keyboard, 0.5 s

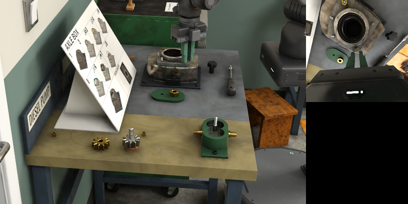R 128 658 1506, 1 100 0, 86 -1 50, 13. Base. Camera 1608, 1 48 88, 100 -2 0

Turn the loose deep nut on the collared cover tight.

> a10 f1 w9 B 0 1 0.1
